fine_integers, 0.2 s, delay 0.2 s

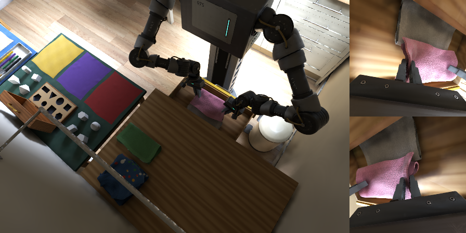R 250 21 759, 20 37 -91, 0 -93 -38, 13. L 251 218 758, 21 -37 -91, 0 -93 38, 10. Base. Camera 775 355 1949, -25 -28 -93, -61 79 -8
24950,2113,75869,-27409,535,-2818,1299,25074,21761,75808,27426,531,2908,966,0,0,0

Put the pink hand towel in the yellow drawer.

24810,2100,74871,-27406,530,-2816,817,25023,21668,74815,27432,523,2908,639,4,1,-3
